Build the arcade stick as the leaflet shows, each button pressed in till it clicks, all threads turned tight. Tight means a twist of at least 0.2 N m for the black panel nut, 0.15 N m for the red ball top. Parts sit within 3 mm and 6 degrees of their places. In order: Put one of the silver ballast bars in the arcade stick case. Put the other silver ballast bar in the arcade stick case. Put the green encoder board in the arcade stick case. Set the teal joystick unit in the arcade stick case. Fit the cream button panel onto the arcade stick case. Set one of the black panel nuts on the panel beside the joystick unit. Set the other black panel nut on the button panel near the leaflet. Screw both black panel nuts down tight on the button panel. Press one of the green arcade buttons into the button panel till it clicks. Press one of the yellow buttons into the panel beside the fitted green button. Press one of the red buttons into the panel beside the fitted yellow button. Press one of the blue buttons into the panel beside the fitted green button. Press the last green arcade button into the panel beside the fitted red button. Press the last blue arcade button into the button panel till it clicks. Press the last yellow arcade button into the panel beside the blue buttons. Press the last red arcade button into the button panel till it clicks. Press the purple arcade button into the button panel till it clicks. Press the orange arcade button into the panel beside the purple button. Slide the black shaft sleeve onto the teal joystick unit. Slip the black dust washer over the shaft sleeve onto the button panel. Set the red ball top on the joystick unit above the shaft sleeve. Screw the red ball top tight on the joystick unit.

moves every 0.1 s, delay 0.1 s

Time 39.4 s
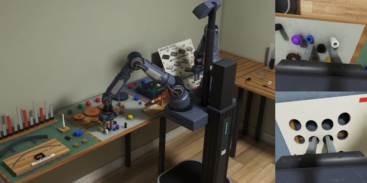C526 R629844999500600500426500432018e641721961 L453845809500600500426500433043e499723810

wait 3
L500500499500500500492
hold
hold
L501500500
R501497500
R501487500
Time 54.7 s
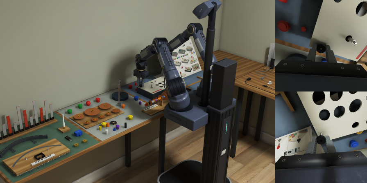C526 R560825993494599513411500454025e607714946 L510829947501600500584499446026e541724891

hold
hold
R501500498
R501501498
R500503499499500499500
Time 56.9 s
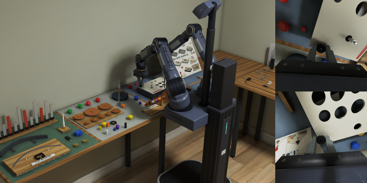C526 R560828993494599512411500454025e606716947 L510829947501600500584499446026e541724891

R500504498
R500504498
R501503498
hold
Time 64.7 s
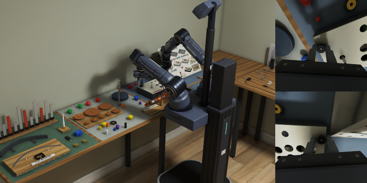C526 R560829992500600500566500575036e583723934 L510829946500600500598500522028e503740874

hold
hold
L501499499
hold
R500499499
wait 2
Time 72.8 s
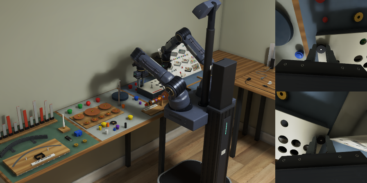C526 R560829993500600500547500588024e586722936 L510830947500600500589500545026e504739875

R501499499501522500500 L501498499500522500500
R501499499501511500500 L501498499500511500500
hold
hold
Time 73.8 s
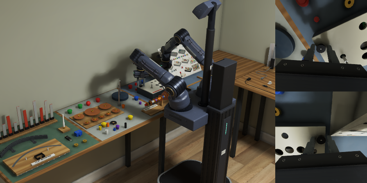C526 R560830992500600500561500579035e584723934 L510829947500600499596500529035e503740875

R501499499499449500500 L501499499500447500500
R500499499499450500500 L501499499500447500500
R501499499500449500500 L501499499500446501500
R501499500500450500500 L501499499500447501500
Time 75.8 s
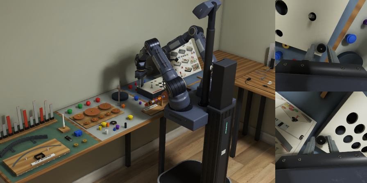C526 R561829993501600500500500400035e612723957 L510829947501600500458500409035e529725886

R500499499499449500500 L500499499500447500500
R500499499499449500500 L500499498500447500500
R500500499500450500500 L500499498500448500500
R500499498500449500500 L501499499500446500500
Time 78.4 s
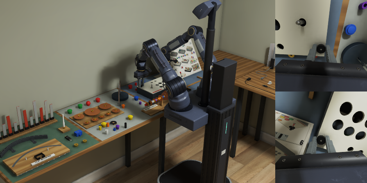C526 R561830992500600500453500412024e609722955 L510830946500600499419500442026e524726883

R501499499500551500500 L500499501501554499500
R501499499500550500500 L501499501501553500500
R501499499500550499500 L501499501501553500500
R501499499500550499500 L501499501501552499500
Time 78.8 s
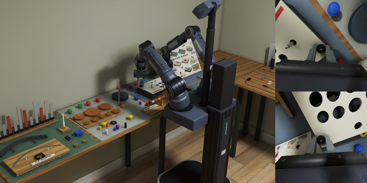C526 R560830992500600500405500469024e604721950 L510830946500600499402500519026e518728881

R501499499500551499500 L501499501501552499500
R501499499500551499500 L502499501501553500500
R501499499500550499500 L502499500500553500500
R501499499500550499500 L502499500500553499500
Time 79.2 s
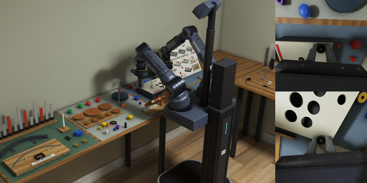C526 R560830992500600500410500544024e598720946 L510830946500600500445500583026e512731878

R501499499500550499500 L502499500500553499500
R502499499500550499500 L502499500500553499500
R502499499500550499500 L502499500501553499500
R502499499500551499500 L502499499501554499500
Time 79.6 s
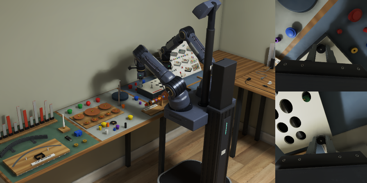C526 R560830992500600500464500593024e592720941 L510830947500600499520501598026e508735877

R502499499500551499500 L502499499501554500500
R502498499500551499500 L502499499500554500500
R502498499500548499511 L502499499500550499510
R502498499500537500500 L502499498500538499500
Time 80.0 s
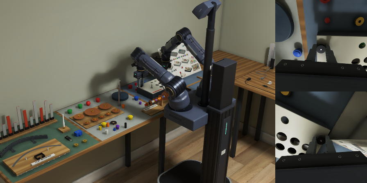C526 R560830993500600500538500593024e586722936 L510830947500600500584500554026e505739875

R501498498500522500500 L501499498500523500500e494508498
R502498498500511499500 L501499498500511500500
L501499499
R500500500
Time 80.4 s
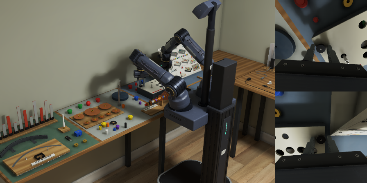C526 R561829992500600500571500571035e583723933 L510829947500600500599500516036e502741874

hold
L501499499500500500500
hold
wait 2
R501500499500479500500 L500500499500478500500
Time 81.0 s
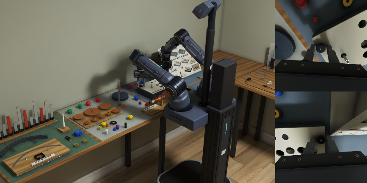C526 R561830992501600500571500571035e583724934 L510829947500600500599500516036e502741874

R501500499500458500500 L500500499500456500500
R501499500500450501500 L501499500500448500500
R500498500500449501500 L501498500500446500500
R501499499500449500500 L500499499500446500500
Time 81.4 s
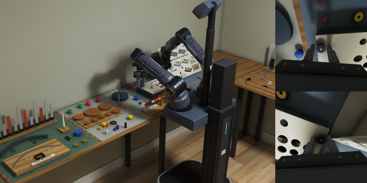C526 R561830992500600500528500596035e587722937 L510830947500600500578500563036e504739875

R500499499500450500500 L501499499500447500500
R501499499500449500500 L501499499500447500500
R501499499500449500500 L501499499499447500500
R501499499500450500500 L501499499499447500500
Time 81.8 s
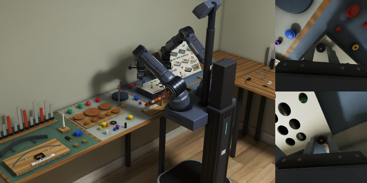C526 R561830992501600500454500589035e593720941 L510829947501600500509500600036e509734877

R500499500500450500500 L500499499500446501500
R500499499499450500500 L500499499500447501500e509495505
R500499499499450500500 L500499499500447500500
R501499499500450500500 L500499499500448500500
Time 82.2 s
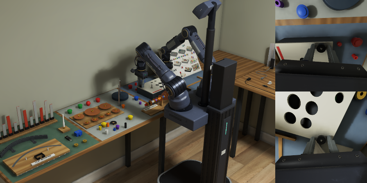C526 R561830992501600500405501532035e599720946 L510829947500600500434500575036e513731879

R501499499500449500500 L501499499500447500500
R501499499500450500500 L501500499500447500500
R500499499500450500500 L500500499500447500500
R500500499500451500500 L500499499500448500500
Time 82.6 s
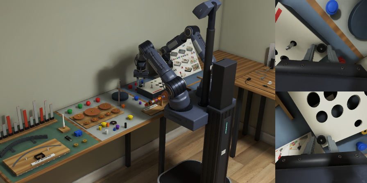C526 R561830992501600500409501458035e604721951 L510830947500600500400500505036e519728881

R500500499499450500500 L501499499499448500500
R501499499499450500500 L501499499499448500500
R501499499500450500500 L500499499500447500500
R500499499500450501500 L500499499500447500500
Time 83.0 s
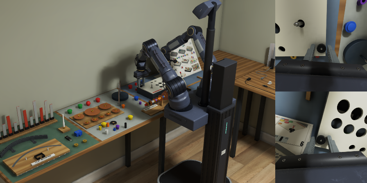C526 R561830993501600500463500407035e610722955 L510829947500600499426500433036e525726884

R500499499500450500500 L500499499500447500500
R501499499500449500500 L501500499500447501500
R500500498500449500500 L500499499500447501500
R500500499500450500500 L500499499500448500500
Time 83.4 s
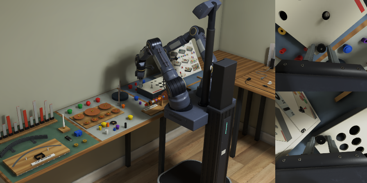C526 R561830993501600500537500407035e615724959 L510830947500600500497500400036e532724887

R500499499500450500500 L500499499500448500500
R500499499500450500500 L501500499500447500500
R501499499500452500484 L501499499500449500484
R500499499500463500500 L500500498500462500500
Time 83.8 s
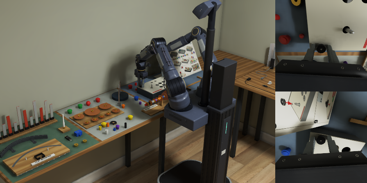C526 R561830993501600500590499457035e619727962 L510829947500600500568499427036e539724890

R500500498500478500500 L500500498500478500500
R500500498500489500500 L500500499500489500500
hold
R501499499
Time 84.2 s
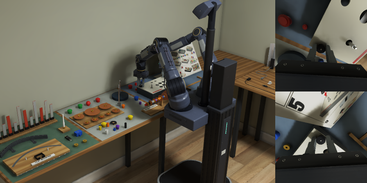C526 R560830992500600500600500495026e620729964 L510830947501600500592499460025e542725892

hold
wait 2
R501499499500522500500 L500499498500522500500
R501499499500543500500 L500499498500545500500
R501499499500550500500e493496495 L500499499500553500500
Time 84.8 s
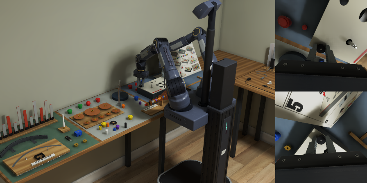C526 R560830992500600500599500483025e620729963 L510830947501600500586499449024e541725892

R501499499500550500500 L500499499501552500500
R501499499500551500500 L500499499501552500500
R501499499500551499500 L500499499500553500500
R501499499500551499500 L500499499500552499500e479504492
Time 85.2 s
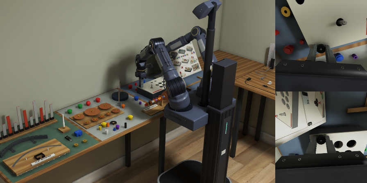C526 R560830992500600500560500420025e617726961 L510830947500600500523500403024e535724888

R501499499500551499500 L500499499501553499500
R501499499500550499500 L500499500501553499500
R501499499500551500500 L500499500501553500500
R501499499501552500500 L500499500501554500500
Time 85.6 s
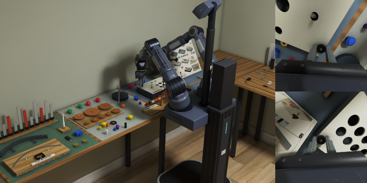C526 R560830993500600499490500401025e612724957 L510830946500600499447500415024e527725885

R501499499500550499500 L500499500501552499500
R501499498500550499500 L500499500501552499500
R501499498501550500500 L501499500501552500500
R501499499501550500500 L501499500501553499500
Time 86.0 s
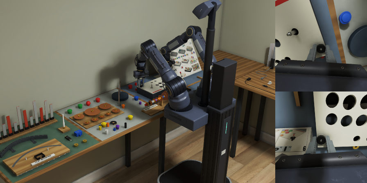C526 R560830993500600500423500436025e607722953 L510830946500600499402500479024e521727882

R501499499500551500500 L501499501501554499500
R501499499500551500500 L501499500501554499500
R501499499500550500500 L501499500501553499500
R501498499500550500500 L502499500500552499500
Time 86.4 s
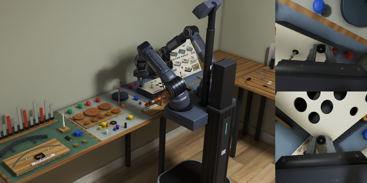C526 R560830993500600500400500507025e601720948 L510830946500600500417500556024e515730880

R501498499500551499500 L502499500500553500500
R501498499500550499500 L502499500501553499500
R501498499500551500500 L502499500500554499500
R501498499500551500500 L502499500500554500500
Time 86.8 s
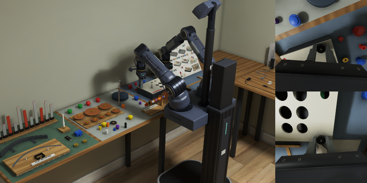C526 R561830993501600500432501573025e595720943 L510830946500600500481500598024e510733877

R501498499501550500500 L502499500501553499500
R501498499501550500500 L502499499500552499500
R501498499500550500500 L502499499500552500500
R501498499500549500500 L502499499500553499500e489514496
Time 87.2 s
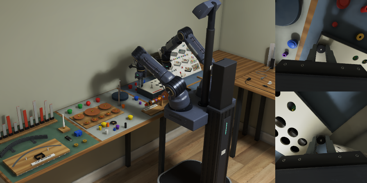C526 R561830993500600500503500600024e589721939 L510830947500600500558500582024e506737876

R501498499501548499511 L502499499500552499511
R501498499500537499500 L502499499500538499500
R501498499500522500500 L501499499501522499500
R501498499501510500500 L501499499500510499500
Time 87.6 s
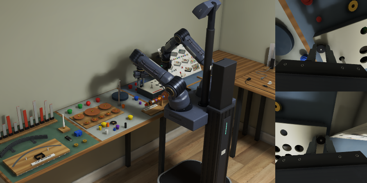C526 R561830992500600499564500577024e583723934 L510830947500600499597500525027e503741875

L500499498500504500500
R500500499500500500500 L501500499
hold
hold
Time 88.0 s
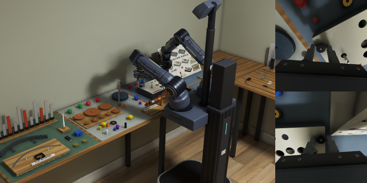C526 R561830992500600500571500571035e583724933 L510830947500600500599500516035e502741874

hold
R501499499500477500500 L501499499500480500500
R501499499500454500500 L501499499500462500500
R501499500500445500500 L501499499500455500500
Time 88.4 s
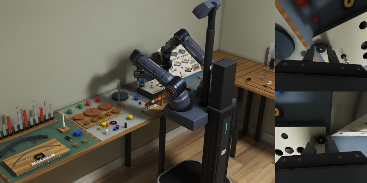C526 R560830992500600500561500579035e584723934 L510830947500600500596500526035e503741874

R501499499500446500500 L500499499500455500500
R501499499500447500500 L500499499500455500500
R500499499499445500500 L501499500500454500500
R500499500499446500500 L501499499499455500500
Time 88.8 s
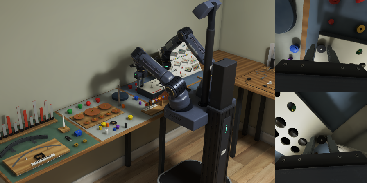C526 R561830992501600500484500599035e590721939 L510830947501600500558500581035e506737875

R501499500500446500500 L500498500500455501500e506496504
R501499499500446500500 L500499499500455501500
R501499498500446500500 L501499498500455500500
R500499499499446500500 L501499499500455500500
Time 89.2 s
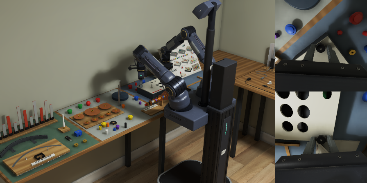C526 R561830992501600500417501555035e597720945 L510830947500600500494500600035e509734877

R500499500499447500500 L501499499500455500500
R501499499500446501500 L501499500500455500500
R501499498500446501500 L500499500500455500500
R501499499500445500500 L500499499500454500500
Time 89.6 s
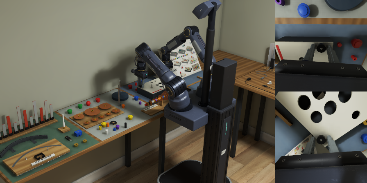C526 R561830993500600500402500478035e603720950 L510830947500600500433500574035e513731879

R500499500500447500500 L500499499500456500500
R500499499500445500500 L500500499500455500500
R500500499500446500500 L501499499500455500500
R501500499500446500500 L501499498500455500500
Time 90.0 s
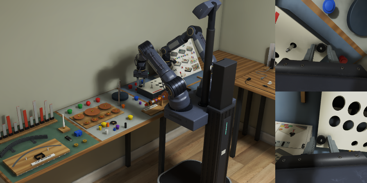C526 R561830993500600500450500413035e609722954 L510830947500600500401500514035e518728881

R501499499500447500500 L500499499500456500500
R500499498500445500500 L500500499500455500500
R500499499500446500500 L501500499500455500500
R501500499500447500500 L501499499500455500500
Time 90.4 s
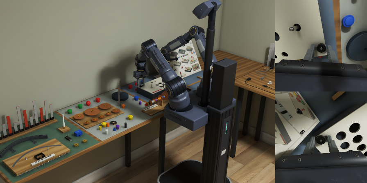C526 R561830992500600500530500405035e614724959 L510830947500600500414500449035e523726883

R500499499500446500500 L500499499500455500500
R500499499500446500500 L500499499500455500500
R500499499500449500484 L500499499500457500484
R500499499500463500500 L501499499500468500500
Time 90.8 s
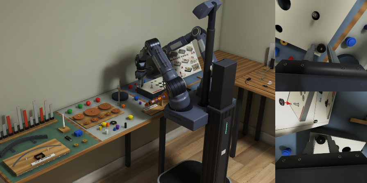C526 R561830993501600500590499457035e619728962 L510830947500600500467500406035e529725886

R500500498500476500500 L500500499500479500500
R501500499500490500500 L499500498500490500500
R501500498500497500500
hold
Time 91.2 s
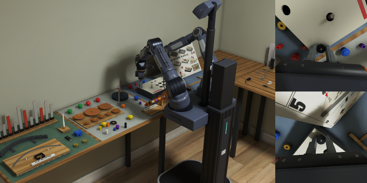C526 R560830993500600500600500495025e621729964 L510830947500600500501500400026e532724887

hold
hold
hold
R501500499500523500500 L500499499500520500500
R501500498500546500500e493497496 L500499499500539500500
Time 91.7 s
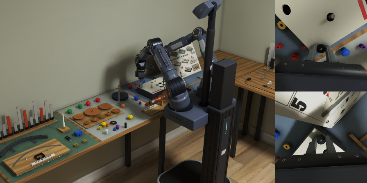C526 R560830993500600500600500491025e621729964 L510830947500600500497500400026e532724887

R501500498500554500500 L500499500500544500500
R501500498500555500500 L500499500500545500500
R501500498500555499500 L500499500501545500500
R501500498500556499500 L500499500501546499500
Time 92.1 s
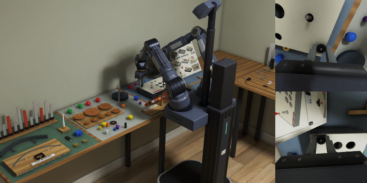C526 R560830993500600500564500423024e618727961 L510830946500600499436499423026e527725885

R501500498500555500500 L500499500501546499500
R501500499500555500500 L501499500501546500500
R501500499500554500500 L501499500501545500500
R501499499500555500500 L501499500501545499500
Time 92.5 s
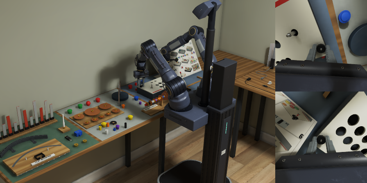C526 R561830993500600500486500401024e612724957 L510830946500600500402500481026e522727883

R501499499500555500500 L501499500500545499500e484509495
R501499499500554500500 L501499500500546499500
R501499499500554500500 L501499500501545499500
R501499499500554500500 L501499500501545499500
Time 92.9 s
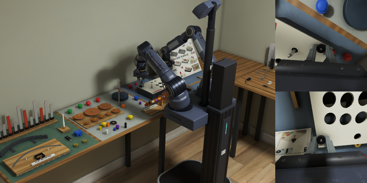C526 R560830992500600500413500451024e605721952 L510830946500600500416500554026e515730880

R501499499500555500500 L501499500500546499500
R501499499500554500500 L501499500500545500500
R501499499500555500500 L502499500501546500500
R501499499500554500500 L502499500501545499500
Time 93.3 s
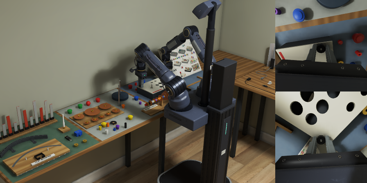C526 R560830992500600500402500520024e601720948 L510830946500600500461500592026e511732878

R501499499500555499500 L502499500500546499500
R501499499500486500500 L501499499500489500500
hold
hold
